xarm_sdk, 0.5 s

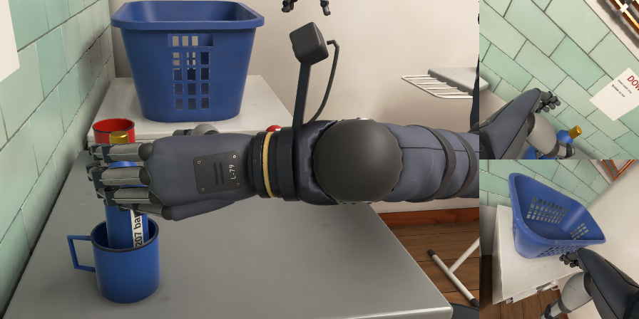R 554 39 294, 0 0 -100, 100 0 0, 96, tips 15 -12 123, 21 106 124, 4 106 125, -13 107 122, -28 104 102. L 298 820 230, 94 -27 -20, -27 -96 1, 78, tips 15 0 124, 21 -93 125, 4 -93 125, -13 -94 122, -28 -95 107. Camera -52 1119 413, 55 -73 -40, -80 -60 1
right.set_servo_cartesian([554.1, 38.8, 293.5, 180.0, 0.0, 90.0])
right.set_gripper_position(850)
right.move_thumb(14.9, -12.0, 123.1)
right.move_index(21.1, 105.6, 124.2)
right.move_middle(3.9, 106.3, 125.3)
right.move_ring(-12.6, 106.7, 121.6)
right.move_little(-28.2, 104.3, 102.2)
left.set_servo_cartesian([298.3, 820.4, 230.0, 176.6, -78.3, -12.5])
left.set_gripper_position(689)
left.move_thumb(14.6, -0.4, 124.2)
left.move_index(21.1, -93.1, 125.5)
left.move_middle(3.9, -93.4, 125.1)
left.move_ring(-12.8, -94.1, 121.5)
left.move_little(-27.8, -94.6, 107.2)

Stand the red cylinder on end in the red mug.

right.set_servo_cartesian([554.6, 39.7, 342.7, 180.0, 0.0, 90.0])
left.set_servo_cartesian([298.6, 819.7, 278.7, 176.4, -78.3, -12.3])
left.set_gripper_position(690)
left.move_thumb(15.1, -0.9, 123.9)
left.move_index(21.1, -93.3, 125.4)
left.move_middle(4.0, -93.8, 125.1)
left.move_ring(-12.7, -94.3, 121.4)
left.move_little(-28.1, -94.0, 107.2)
